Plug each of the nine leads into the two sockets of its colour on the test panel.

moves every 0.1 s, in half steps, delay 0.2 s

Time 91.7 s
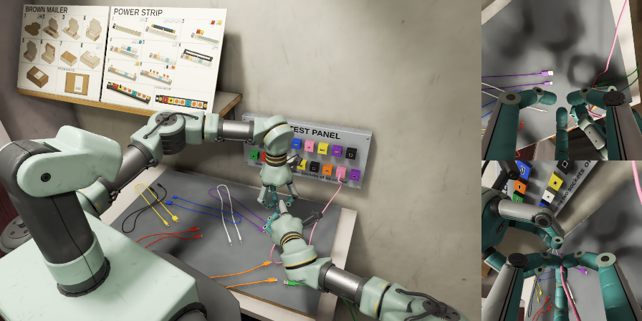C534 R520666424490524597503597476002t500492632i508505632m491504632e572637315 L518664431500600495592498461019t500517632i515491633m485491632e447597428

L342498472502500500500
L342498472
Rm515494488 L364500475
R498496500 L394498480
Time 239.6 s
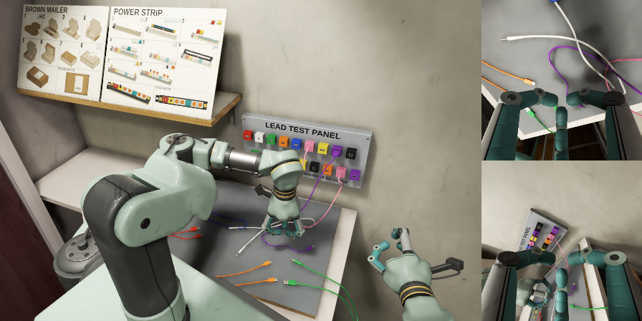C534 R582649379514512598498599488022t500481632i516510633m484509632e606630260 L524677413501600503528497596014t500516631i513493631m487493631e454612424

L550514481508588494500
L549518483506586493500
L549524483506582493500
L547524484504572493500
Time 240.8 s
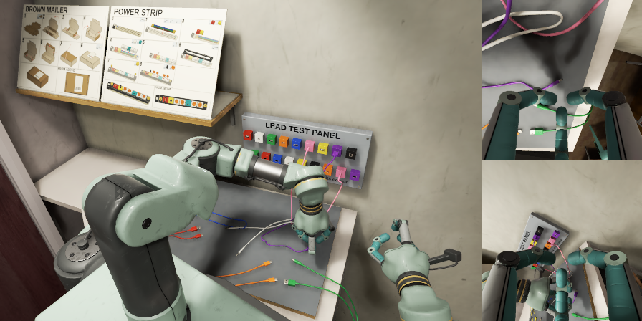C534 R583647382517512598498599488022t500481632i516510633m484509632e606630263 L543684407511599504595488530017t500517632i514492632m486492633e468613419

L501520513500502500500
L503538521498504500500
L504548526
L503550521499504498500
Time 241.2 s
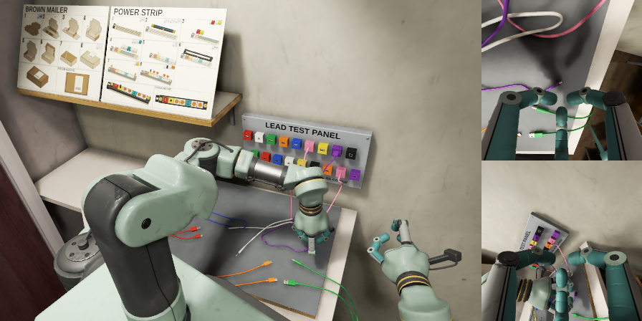C534 R583647382517512598498599488022t500481632i516510633m484509632e606630263 L543686408511599504595488530017t500517632i514492632m486492633e468614419

L501544515
L499530506
L498520500
L499512498
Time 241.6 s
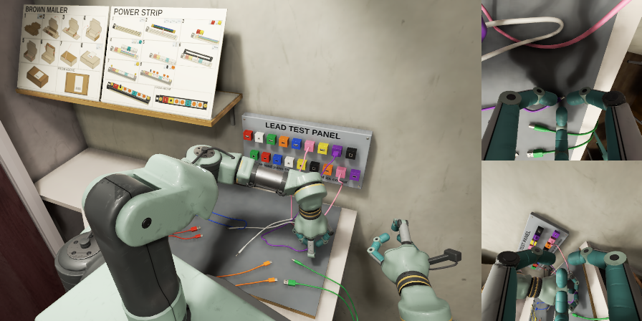C534 R583647382517512598498599488022t500481632i516510633m484509632e606630263 L544693412512599503595487528017t500517632i514492631m486492633e469619418

hold
hold
Lt500495500i496502500m504503500
hold
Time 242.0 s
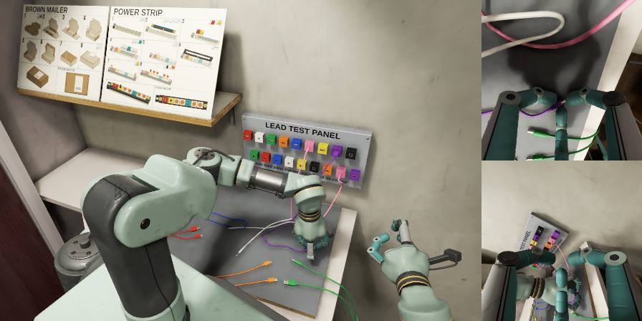C534 R583647382517512598498599488022t500481632i516510633m484509632e606630263 L544695412512599503595487528017t500517632i515492632m486491632e469620418

Lt500495500i496502501
Lt500495500i496502501m504502501
Lt500501500
Li499501501m500500501
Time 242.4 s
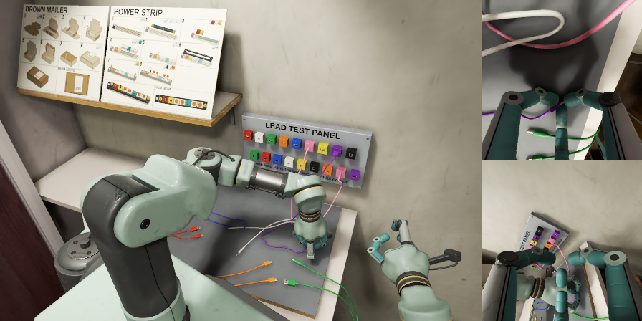C534 R583647382517512598498599488022t500481632i516510633m484509632e606630263 L544695412512599503595487528010t500512633i512493632m489494632e469620418

Lt500498498i498501498m502501498
Lt500495498i496502497m504502497
Lm504502497
hold
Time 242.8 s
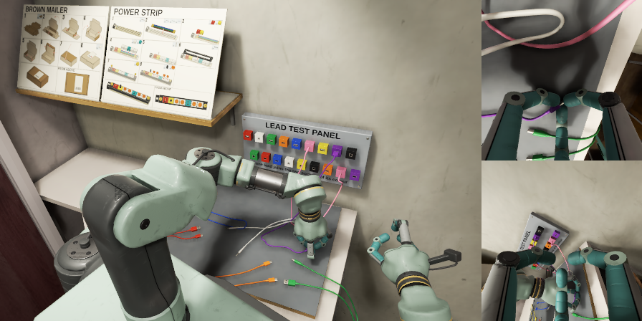C534 R583647382517512598498599488022t500481632i516510633m484509632e606630263 L544695412512599503595487528006t500511632i510495632m490495632e469620418

hold
L498498500t500497498i495503497m506503497
L498494500t500496497i494503496m507504496
L496482501500498500500t500495497i493503496
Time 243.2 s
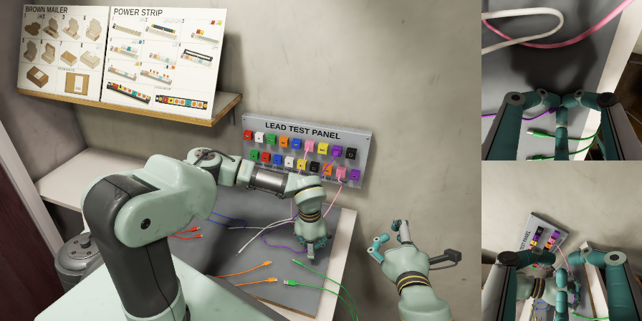C534 R583647382517512598498599488022t500481632i516510633m484509632e606630263 L544695412512599503595487528005t500509632i510495631m491495631e469620418

L494468501500496500500
L488450499500484502500
L480436497500470502500
L473426494499450504500
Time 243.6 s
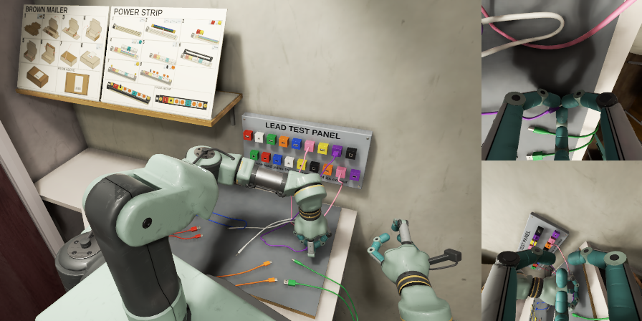C534 R583648382517512598498599488022t500481632i516510633m484509632e606630263 L544693412512599503595488529003t500508631i510495631m492495631e469619418

R494498501 L467422492497434503500
R485502503 L465424492497424505500
R470506507 L461428491497420505500
R443514516500496500500 L456444488495418505500
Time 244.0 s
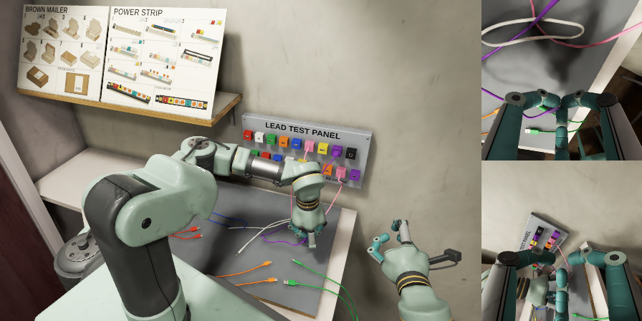C534 R583647382517512598498599488022t500481632i516510633m484509632e606630263 L541683411510599505587489549003t500508631i510495631m492495631e467613420

R419520522 L450460486495418505500
R399526528502494500500 L445484491495416505500
R388530530502494500500 L446498502495418503500
R384530531502494500500e473562592 L458506523495424503500
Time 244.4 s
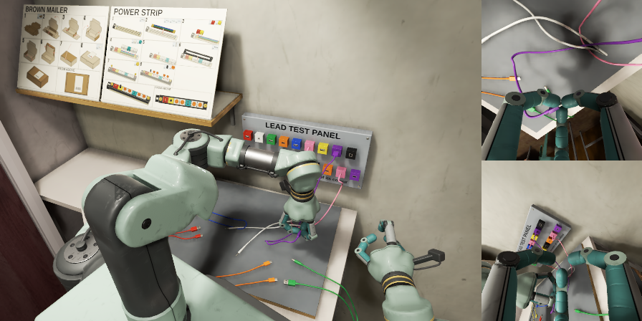C534 R575650384515512598498599488022t500481632i516510633m484509632e606633268 L534673409504600506553493585003t500508631i510495631m492495631e463608421

R382532532502494499500 L472506543496434501500m507502496
R380532532502492499500 L486502550496452501500
R380532532502492499500 L493498548498470501500
R382532530502492500500 L497496532
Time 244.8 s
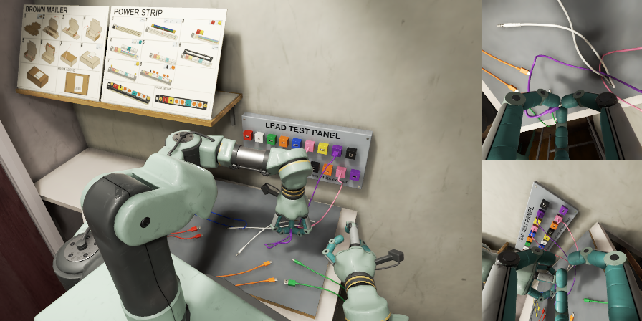C534 R557655390512511599499599489022t500481632i516510633m484509632e602644282 L527674413501600504515496599003t500508631i510494631m492495631e458610423

R382530530502494500500 L498496516500494500500
R387530529502494500500
R391528526502494499500
R411522521e446540557
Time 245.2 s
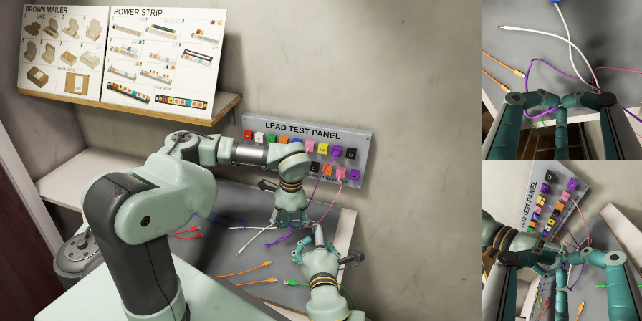C534 R540660394508510599499600490022t500481632i516510633m484509632e593655296 L527674418500600503505497600003t500508631i510494631m492495631e457610423

R435516516500496500500
R463508508
R483504504500498500500
hold
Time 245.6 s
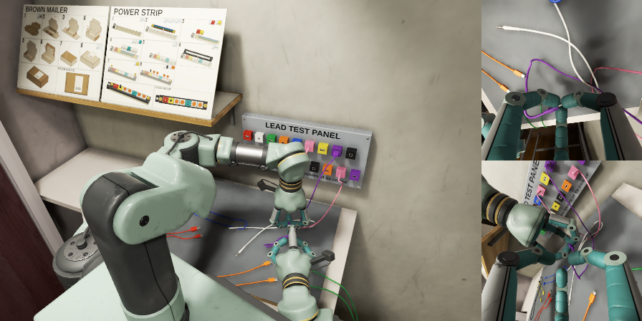C534 R524665398505509599500600491022t500481632i516510633m484509632e583664306 L527674418500600503505497600003t500508631i510494631m492495631e457610423

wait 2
R499496498
hold
L501496496
R501496496
hold
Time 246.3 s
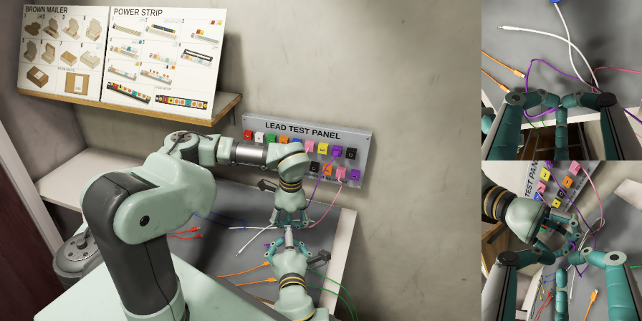C534 R523665399505509599500600491022t500481632i516510633m484509632e581664307 L527674418500600503505497600003t500508631i510494631m492495631e457610423

hold
hold
hold
R501500504503500507500
R506502510503500515500
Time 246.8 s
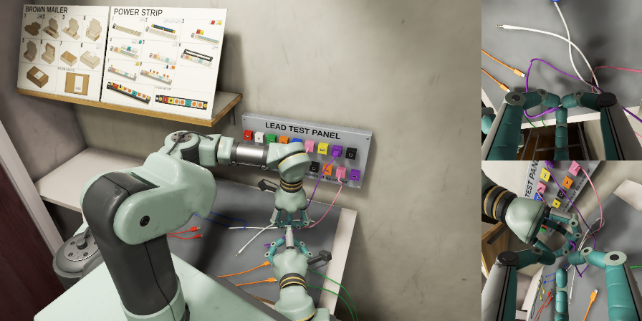C534 R523665399505509599500600491022t500481632i516510633m484509632e582664307 L527674418500600503505497600003t500508631i510494631m492495631e457610423

R512504519506500526500
R516504526506500534500 L500498498
R518504531509500541500
R517506533509500543500 Lt500497498i492503495m508502495
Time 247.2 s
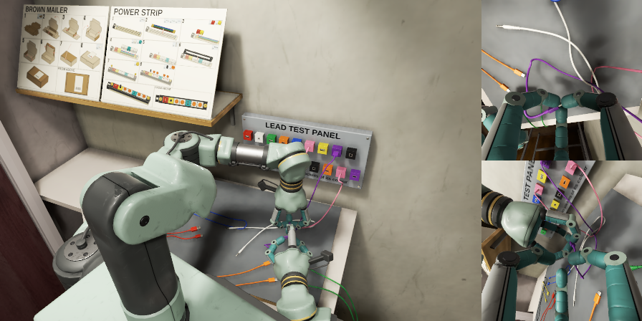C534 R524666401504508600491599493022t500481632i516510633m484509632e582665306 L527674418500600503505497600003t500508631i510494631m492495631e457610423

R515510532509500539500
R513514534507500532500
R506520538505500522500
R501526539
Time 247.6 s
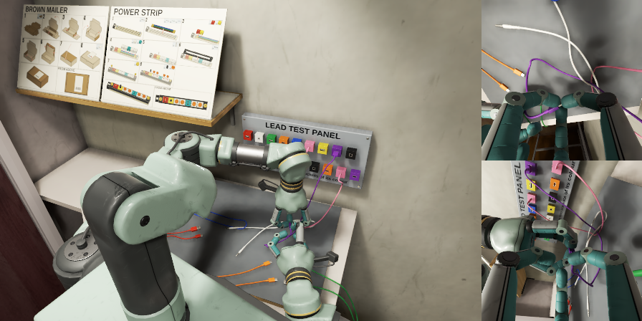C534 R527667406503504600469595497022t500481632i516510633m484509632e581667304 L527674418500600503505497600003t500508631i510494631m492495631e457610423

R498524536
R497518530
R497508524
R498504516
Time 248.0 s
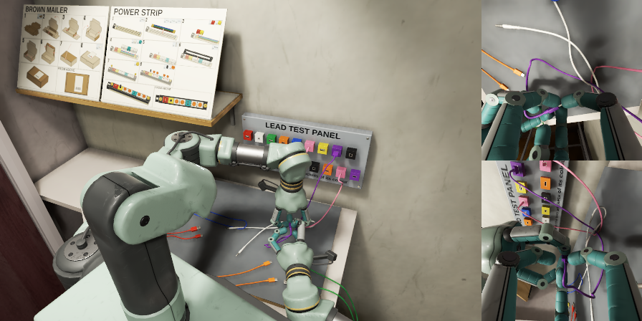C534 R527671412503502600462593499022t500481632i516510633m484509632e578669306 L527674418500600503505497600003t500508631i510494631m492495631e457610423

R498500510m499501501
Rm498501502
Rm497500502
Rt500504500i497498500m501498502 Li491500496
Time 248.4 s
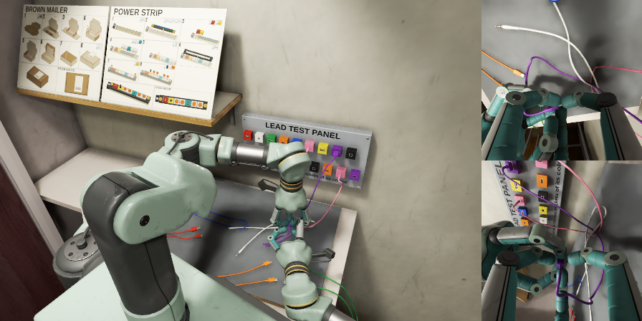C534 R527673415503502600462593499021t500481632i516510633m486510631e577669308 L527674418500600503505497600003t500508631i510496631m492494631e457610423

Rt500505500i496497500m502497501
Ri496497500m502497501
Rt500504500i496497500m503496501
Rt500499500i496497500
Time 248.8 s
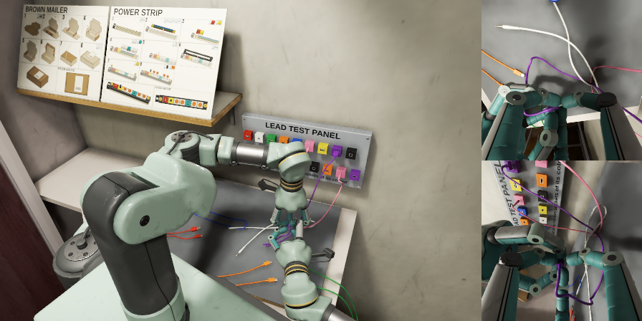C534 R527673415503502600462593499016t500484632i514508633m487510632e576669308 L527674418500600503505497600003t500508631i510496631m492494631e457610423

Rt500499500i499500500m499498500
Rt500504497i495498496m503495496
Rt500510494i488494490m510491491 Li491499495m507503496
Rt500514491i484490485m515489487
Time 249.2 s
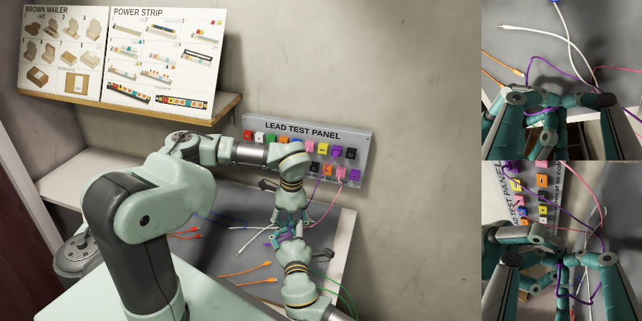C534 R527673415503502600462593499010t500485632i510506633m491508632e576669308 L527674418500600503505497600003t500508631i510496631m492494631e457610423

Rt500510494i488492490m510492492 L499498498
Rt500512493i486491488m511491491
Rt500513491i484490486m513490489 Lm506504496
Rt500514489i482489483m515489486 Li491499495
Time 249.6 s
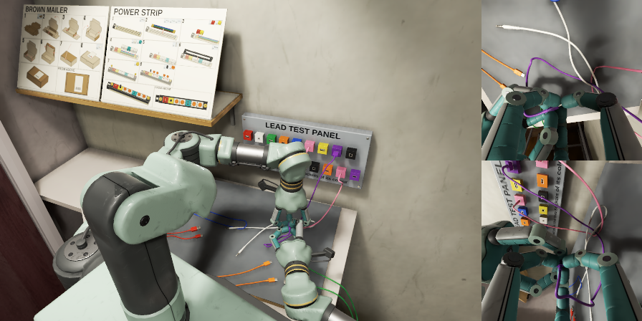C534 R527672415503502600462593499006t500487632i509505631m493507630e576669308 L527674418500600503505497600003t500508631i510496631m492494631e457610423

hold
hold
Lt500499499i495500497m504502498
Lt500501500i500501500m501500500
Lt500502500i501499500m499499500
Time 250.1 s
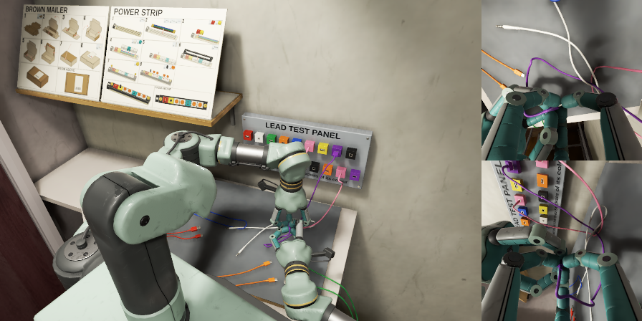C534 R527672415503502600462593499006t500488632i509505632m493507630e576669308 L527674418500600503505497600003t500508631i510495631m492495631e457610423

Rt500511492i486491488m511491491 Lt500503500i502498500m497498500
Rt500510493i487492489m509492492 Lt500503500i503497500m496498500
Lt500506500i505496500m494497500
Ri493498495 Lt500506501i504495500m494497501
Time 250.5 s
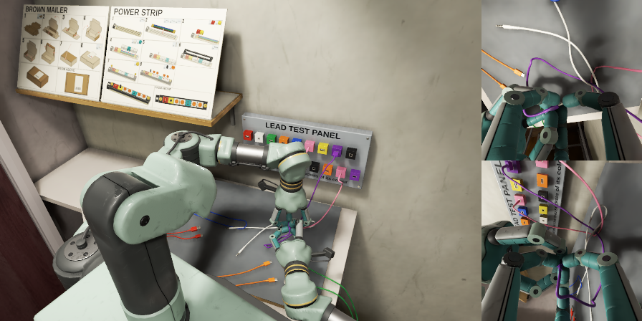C534 R527672415503502600462593499005t500488632i508503631m493507631e576669308 L527674418500600503505497600008t500511632i513495632m490494631e457610423

Rt500510494i490496493m509490492 Li503495500m497498501
hold
Ri490496493m508490493 Li500497500
Rt500508495i491496493 L500494500
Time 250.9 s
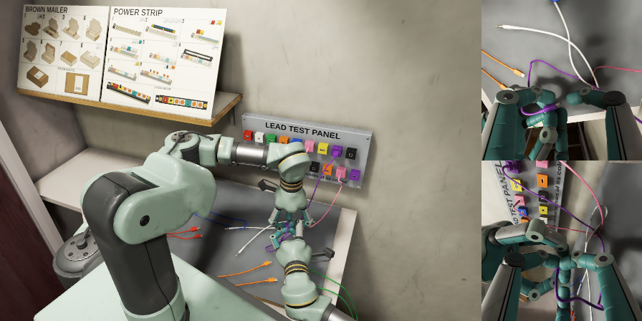C534 R527672415503502600462593499000t500490631i505502629m496507630e576669308 L527674418500600503505497600021t500517632i518491633m485491632e457610423

Rt500504499i495498497m503493496 L499490504
Rt500502501i498500500m500495499 L495484511i499498500
Rt500501500m500496499 L490476518i499499500
R504494499499502496500t500501500i498501500m500497499 L471470526i499501500
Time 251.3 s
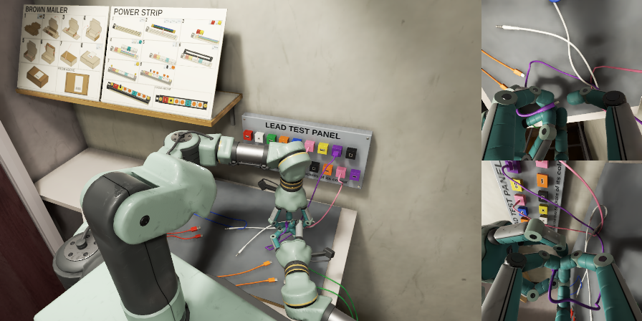C534 R527672415503502600462593499000t500491630i506501630m496507631e576669308 L527674419500600503505497600022t500518633i518489632m485491632e457610423

R513492499499504485500 L446470531i499502500
R531484501497508467500 L417472530i499503500
R553476502497514444500t500500501i502502502m498500501e531452517 L391476526i499502500e397496519
R575464505491520422500 L375476516498500500500i499501500
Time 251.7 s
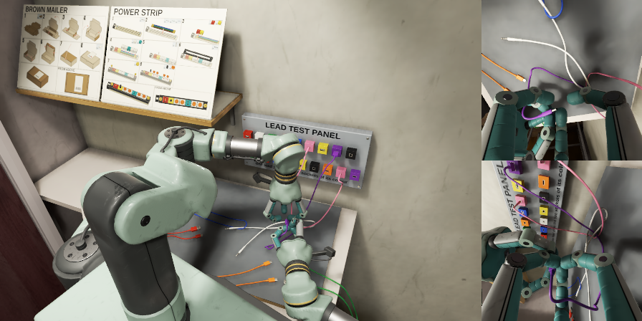C534 R528672415504503600466594499000t500491632i506503631m493505632e577669308 L522670423500600503505497600021t500518633i517489632m485491632e453607424

R593456507488526403500i502502501 L361478507
R603452507482528391500 L357478498496500501500
R609450507477530386500 L354478493496500501500
R613450510473530387500 L368480492496500501500
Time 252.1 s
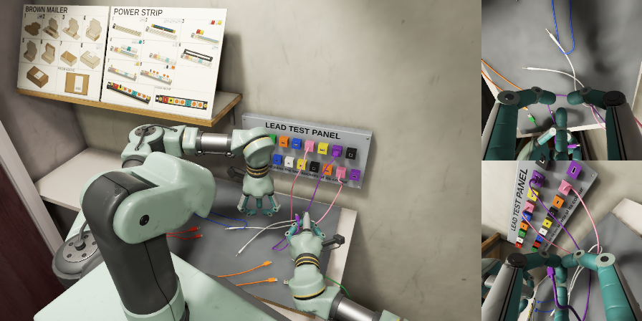C534 R540667417516503599508600496003t500491633i508505633m492505632e582660311 L503666426501600503505497600020t500518633i516491632m485491632e435606427

R610450513470530390500e530406530 L393484492496500501500
R603454524469528404500e521410534 L428488494
R594462538473524422500e509418539
R581472558480518446500 L484496496
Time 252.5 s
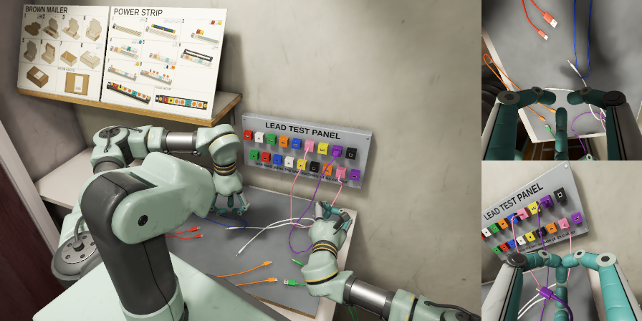C534 R558660419533501594562575478003t500491633i508505633m491505632e588646315 L483664425501600500505500600020t500518633i516491632m485491632e413605425

R567480573
R554484578495504487500
R541490573
R528492556
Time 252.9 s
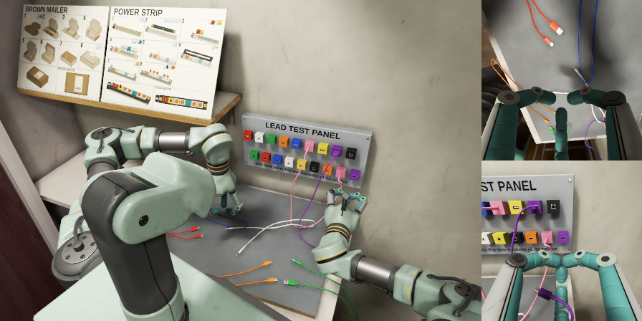C534 R570656426542500591578552464003t500491633i508505633m491505632e589635321 L479663425501600500505500600020t500518633i516491632m485491632e409605424

R518494537
R510496519
hold
hold
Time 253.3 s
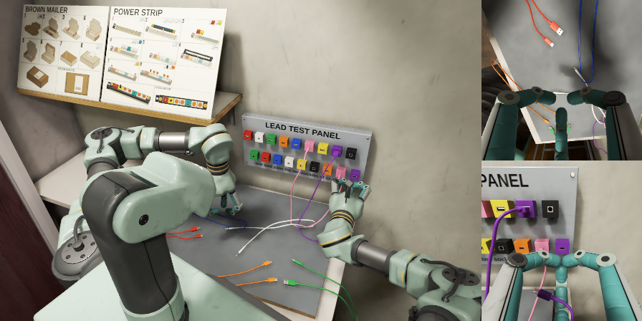C534 R576655437542500591579550464003t500491633i508505633m491505632e586631327 L479663425500600500505500600020t500518633i516491632m485491632e409605424

hold
hold
hold
hold
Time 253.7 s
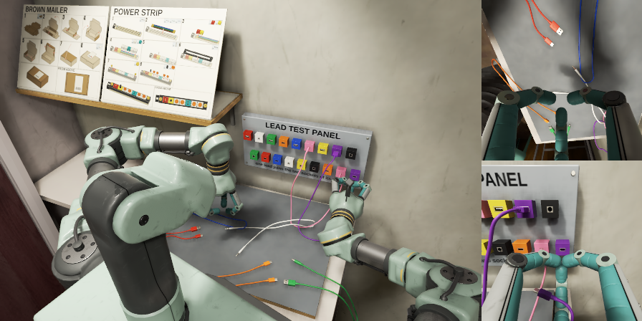C534 R576655438542500591579550464003t500491633i508505633m491505632e586631327 L479663425500600500505500600020t500518633i516491632m485491632e409605424

R501498496
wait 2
R498498489498500500500
R492498482498498501500
R482500471496496501500
